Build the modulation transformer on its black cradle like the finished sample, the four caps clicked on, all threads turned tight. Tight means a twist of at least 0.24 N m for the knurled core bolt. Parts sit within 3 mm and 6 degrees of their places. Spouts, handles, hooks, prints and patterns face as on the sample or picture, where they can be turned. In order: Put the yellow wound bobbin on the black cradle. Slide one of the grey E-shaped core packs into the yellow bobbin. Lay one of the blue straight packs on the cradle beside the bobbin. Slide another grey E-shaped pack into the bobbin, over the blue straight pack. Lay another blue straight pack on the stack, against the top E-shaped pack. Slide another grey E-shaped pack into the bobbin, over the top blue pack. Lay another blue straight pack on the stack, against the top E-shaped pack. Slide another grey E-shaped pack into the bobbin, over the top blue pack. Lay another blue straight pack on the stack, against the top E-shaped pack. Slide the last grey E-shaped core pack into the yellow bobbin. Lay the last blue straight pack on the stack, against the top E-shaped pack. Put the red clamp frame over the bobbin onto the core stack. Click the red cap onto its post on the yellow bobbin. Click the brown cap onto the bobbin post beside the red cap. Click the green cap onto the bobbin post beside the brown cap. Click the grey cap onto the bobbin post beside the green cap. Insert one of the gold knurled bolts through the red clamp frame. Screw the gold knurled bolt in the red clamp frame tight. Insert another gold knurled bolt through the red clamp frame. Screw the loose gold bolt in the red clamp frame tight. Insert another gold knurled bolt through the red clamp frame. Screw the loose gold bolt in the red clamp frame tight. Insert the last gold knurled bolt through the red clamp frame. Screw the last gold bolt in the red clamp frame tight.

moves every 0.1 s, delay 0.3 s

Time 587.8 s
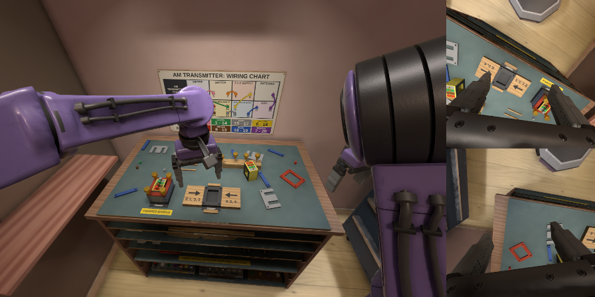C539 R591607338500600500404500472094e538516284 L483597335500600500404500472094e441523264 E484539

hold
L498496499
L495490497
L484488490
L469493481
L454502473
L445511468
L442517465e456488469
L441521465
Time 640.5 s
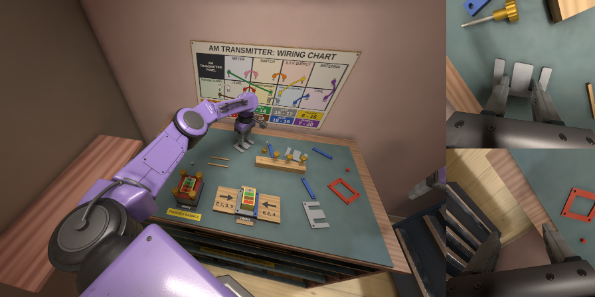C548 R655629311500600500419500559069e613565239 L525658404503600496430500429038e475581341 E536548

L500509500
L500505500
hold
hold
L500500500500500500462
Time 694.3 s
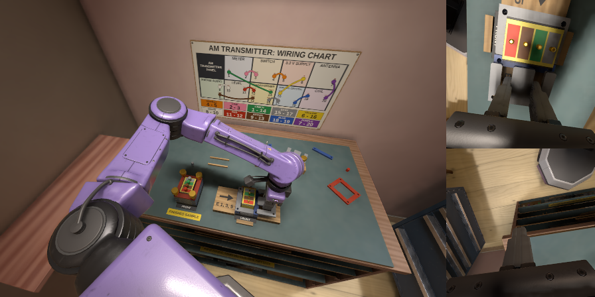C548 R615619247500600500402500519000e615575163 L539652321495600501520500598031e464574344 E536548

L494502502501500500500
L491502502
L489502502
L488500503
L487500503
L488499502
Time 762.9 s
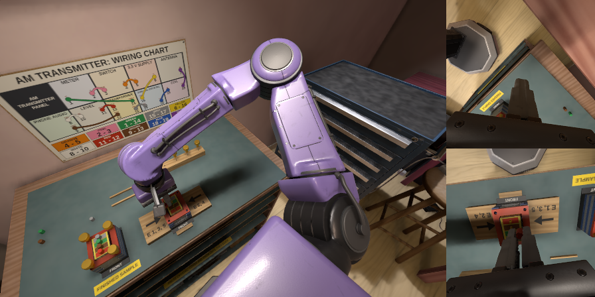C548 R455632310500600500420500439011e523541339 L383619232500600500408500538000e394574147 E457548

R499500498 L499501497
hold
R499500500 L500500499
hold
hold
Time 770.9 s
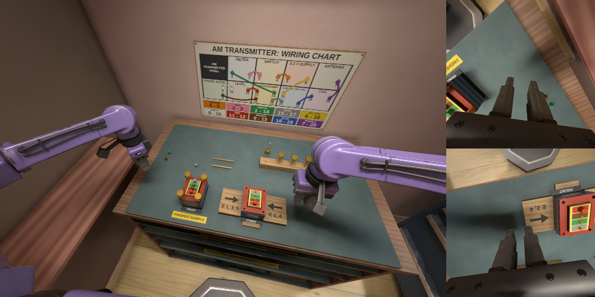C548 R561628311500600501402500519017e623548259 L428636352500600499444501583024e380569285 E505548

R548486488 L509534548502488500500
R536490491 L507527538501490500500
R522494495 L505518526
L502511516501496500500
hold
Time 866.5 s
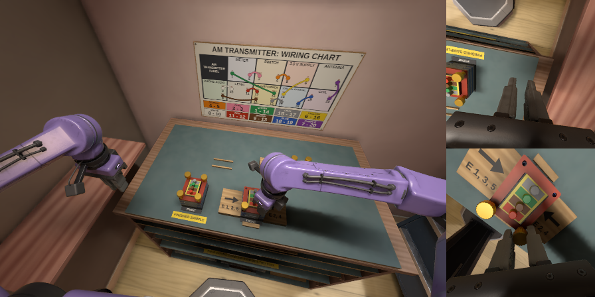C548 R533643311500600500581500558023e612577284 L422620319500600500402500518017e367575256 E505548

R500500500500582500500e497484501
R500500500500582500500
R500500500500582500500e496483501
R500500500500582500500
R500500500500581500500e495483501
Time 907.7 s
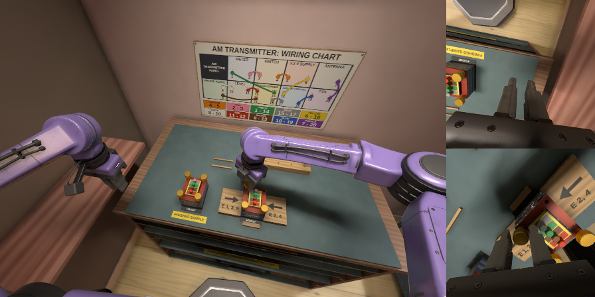C548 R521642334499600500572500431030e595573296 L422619319500600500402500518017e367575256 E505548

R500500500501424500500
R500500500501424500500e500521498
R500500500500424500500
R500500500500436500470e499517498
R500500500500459500500
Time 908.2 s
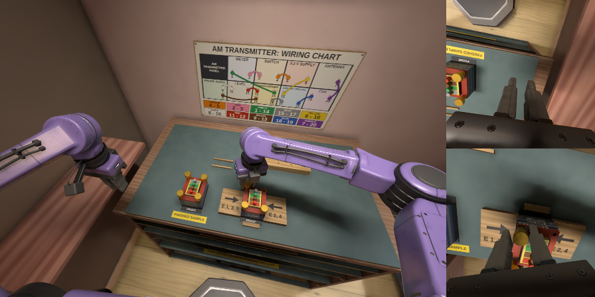C548 R521642334499600500596501527030e596581295 L422619319500600500402500518017e367575256 E505548

hold
hold
R500500500500512500500
R500500500500537500500e501491501
R500500500500560500500
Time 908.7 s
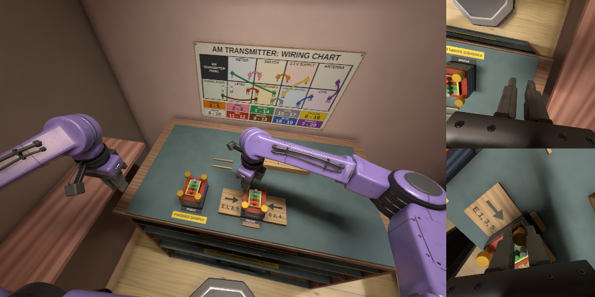C548 R521643334500600500558500581023e595587294 L422620319500600500402500518017e367575256 E505548

R500500500500574500500e500484502
R500500500500579500500
R500500499500581500500e499481502
R500500499500582500500e499479502
R500500499500582500500e497482502
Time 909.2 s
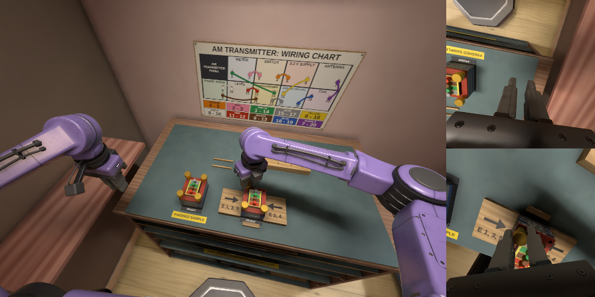C548 R521642334500600500594500533023e596583295 L422619319500600500402500518017e367575256 E505548

R500500499500582500500
R500500500500582500500e495480502
R499500500500582500500
R499500500500581500500e495480501
R499500500500581500500
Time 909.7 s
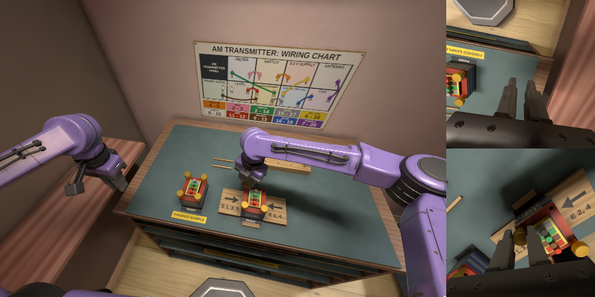C548 R521642334500600500571500430023e595575295 L422619319500600500402500518017e367575256 E505548

R499500500500581500500e492479501
R499500500500582500500
R499500500500582500500e493478499
R499500500500582500500
R499500500500582500500e490478499
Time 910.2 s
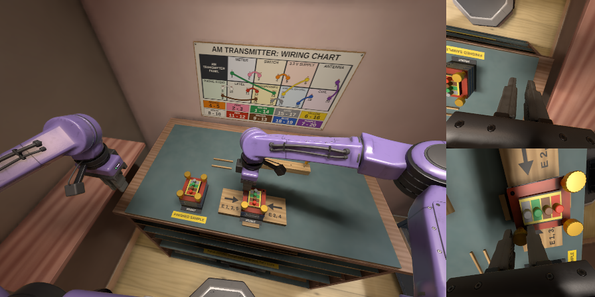C548 R521643334500600500468500405023e593566296 L422619319500600500402500518017e367575256 E505548

R500500500500582500500
R500500500500582500500e487476498
R500500500500581500500
R500500500500581500500e484476497
R500500501500581500500
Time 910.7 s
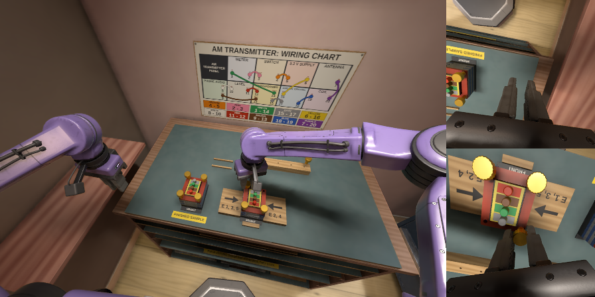C548 R521642334500600500401500488023e589557296 L422619319500600500402500518017e367575256 E505548

R500500500500582500500e480475495
R500500501500569500500
R500500500500545500500
hold
hold
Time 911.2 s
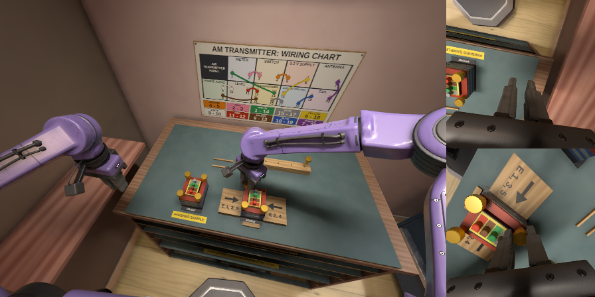C548 R521642334500600500446500584023e582546294 L422619319500600500402500518017e367575256 E505548

hold
hold
R501500500500500500510
R501500500500500500507
hold
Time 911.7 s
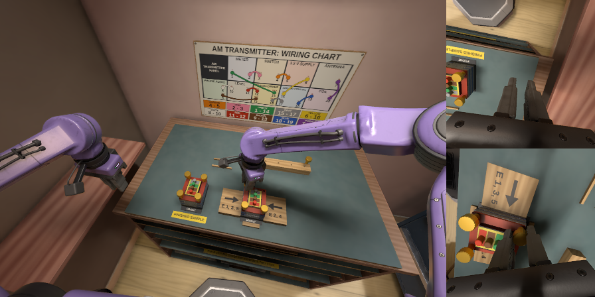C548 R521642334500600500471500596023e579542293 L422619319500600500402500518017e367575256 E505548

R500500500
R500500500500496500500
R500500500500475500500e508510503
R500500500500451500500
R500500500500432500500e520526506
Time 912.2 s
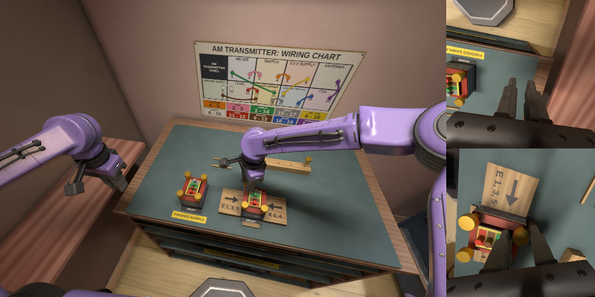C548 R521642334500600500471500596033e579542293 L422619319500600500402500518017e367575256 E505548

R500501500500423500500
R500501500500421500500e518528505
R500500500500420500500
R500500500500420500500e515527503
R500500500500419500500
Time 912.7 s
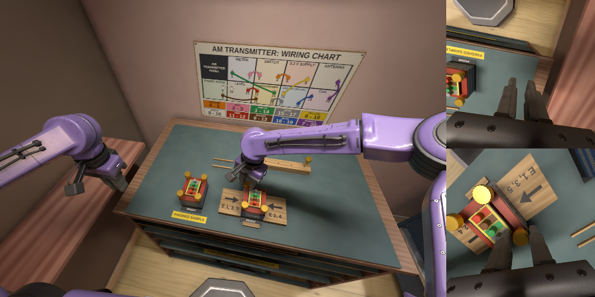C548 R521643334500600499415500553030e584549295 L422619319500600500402500518017e367575256 E505548

R501500500500419500500e513528502
R501500500500419500500
R500500500500420500500e510526501
R500500500500420500500
R500500500500420500500e508525500
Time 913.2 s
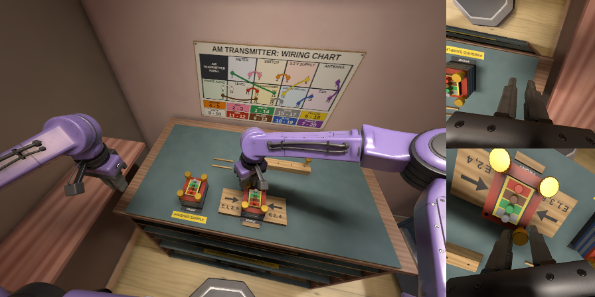C548 R521643334500600500410500457030e590559296 L422619319500600500402500518017e367575256 E505548

R500500500500419500500
R500500500500419500500e507524499
R500500500500419500500
R500500500500419500500e505523499
R500500500500420500500
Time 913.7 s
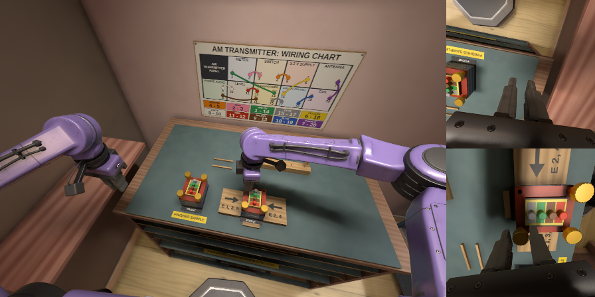C548 R521643334500600500497500400030e594569296 L422619319500600500402500518017e367575256 E505548

R500500500500420500500e502521499
R501500500500420500500
R500500500500419500500e502520498
R500500500500419500500
R500500500500419500500e501522497
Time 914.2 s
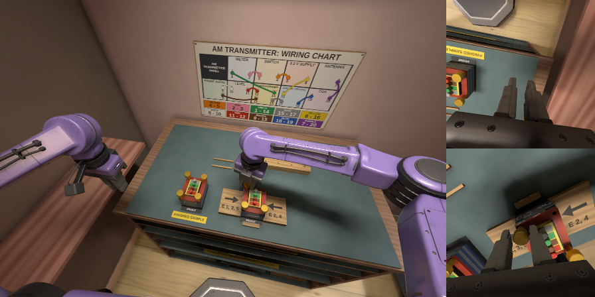C548 R521642334500600500593500463030e595576296 L422619319500600500402500518017e367574256 E505548

R500501500500424500470
R500500500500444500500
R500500500500468500500
hold
R500500500500501500500
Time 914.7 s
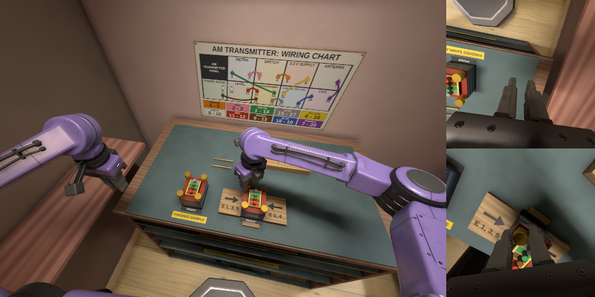C548 R521643334500600500576500565024e595585295 L422620319500600500402500518017e367575256 E505548

R500500500500524500500e501497500
R500500500500549500500
R500500500500569500500e500486502
R500500500500578500500
R500500500500581500500e499482502
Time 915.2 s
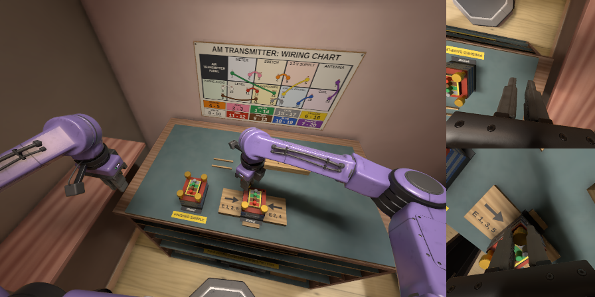C548 R521643334500600500567500574023e595586295 L422620319500600500402500518017e367575256 E505548

R500500500500582500500
R500500500500582500500e499482501
R500500500501582500500
R500501500501581500500e497480501
R500501500501581500500e496479501
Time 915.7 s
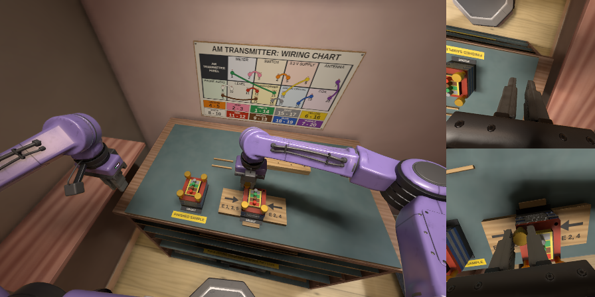C548 R521642334500600500596500472023e595579296 L422619319500600500402500518017e367575256 E505548

R500501500500581500500e495479501
R500501500501582500500e496479500
R500501500500582500500
R500501500500582500500e493478500
R500501500500582499500e492478500
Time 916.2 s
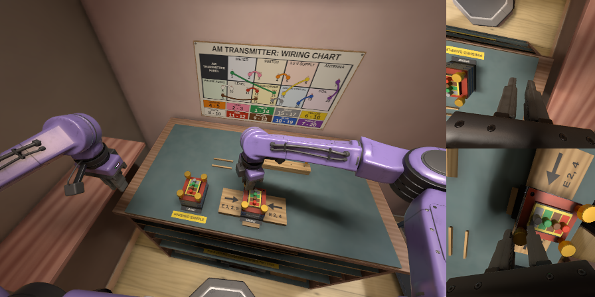C548 R521642334500600500528500404023e594570296 L422619319500600500402500518017e367575256 E505548

R500501500500582499500
R500501500500581499500e490477499
R500501500500581499500
R500501500500581499500e488477498
R500500500500582499500
